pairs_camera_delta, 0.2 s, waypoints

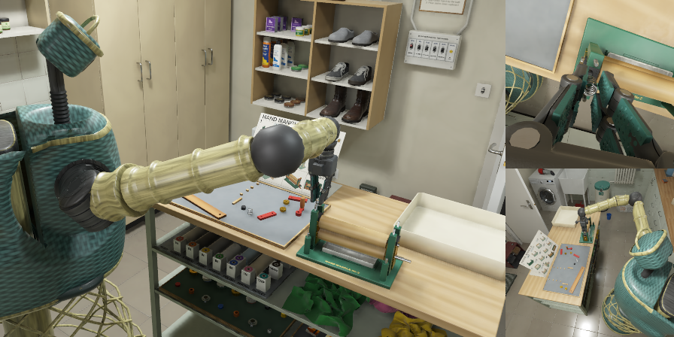R 220 91 1522, -4 91 41, 87 23 -44, 16. Base. Camera 908, 4 -91 -41

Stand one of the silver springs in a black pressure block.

position x=-1 y=+9 z=+4 rotation rx=-0.1 ry=-0.3 rz=+0.0 grip=-4 | base forward=+0 left=+0 turn_left=+0.0
